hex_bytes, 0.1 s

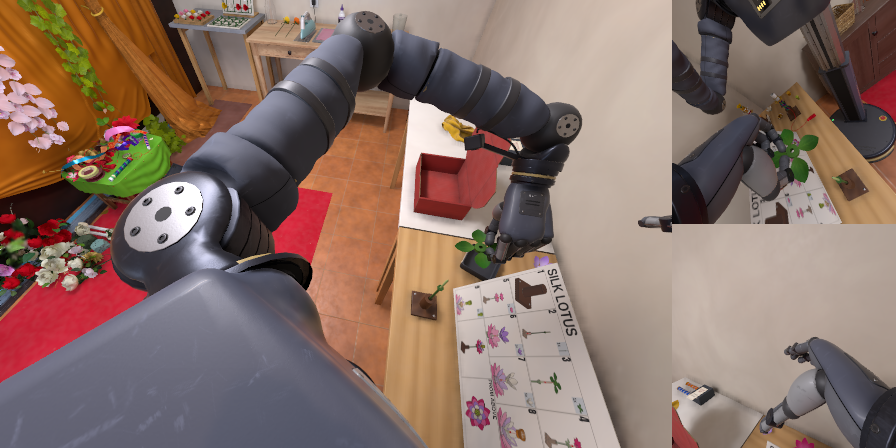R 463 233 179, 36 61 70, 90 -41 -10, 96, tips 15 -12 123, 21 106 124, 4 106 125, -13 107 122, -28 104 102. L 295 416 232, 2 100 -6, 24 6 97, 0, tips 17 -36 106, 18 -57 108, 6 -43 68, -10 -41 60, -21 -41 55. Base. Head 52 55. Camera 818, 0 82 57, 100 -1 0

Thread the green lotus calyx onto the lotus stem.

800800800800800800000800800800800800800800800800800800800800800800800800800800800800FF6800800800800800800800800800800800800800800800922800801800800
